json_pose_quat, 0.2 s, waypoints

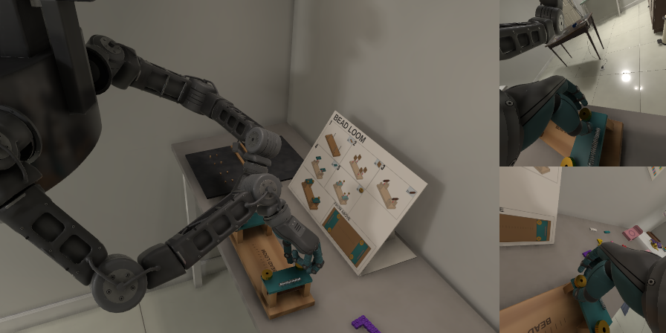R 613 -61 98, 0 0 -100, 94 -35 0, 36, tips 15 21 124, 24 72 126, 6 73 125, -10 40 66. L 441 72 97, -1 2 -100, 34 94 1, 36, tips 15 -21 124, 24 -72 126, 6 -72 125, -10 -40 66. Base. Camera 586 -791 866, -11 82 -56, 99 14 0
{"right": {"position": [0.613, -0.061, 0.098], "rotation": [0.001, 0.821, 0.572, 0.001], "gripper": 0.036, "thumb": [0.015, 0.021, 0.124], "index": [0.024, 0.072, 0.126], "middle": [0.006, 0.073, 0.125], "ring": [-0.010, 0.040, 0.066]}, "left": {"position": [0.441, 0.072, 0.097], "rotation": [0.006, -0.173, -0.985, -0.007], "gripper": 0.036, "thumb": [0.015, -0.021, 0.124], "index": [0.024, -0.072, 0.126], "middle": [0.006, -0.072, 0.125], "ring": [-0.010, -0.040, 0.066]}, "base": [0.000, 0.000, 0.000]}

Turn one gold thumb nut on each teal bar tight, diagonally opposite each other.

{"right": {"position": [0.613, -0.061, 0.097], "rotation": [0.001, 0.675, 0.738, 0.001], "thumb": [0.015, 0.021, 0.125], "middle": [0.006, 0.072, 0.125]}, "left": {"position": [0.441, 0.071, 0.098], "rotation": [0.003, 0.045, -0.999, -0.007], "thumb": [0.015, -0.020, 0.124]}}
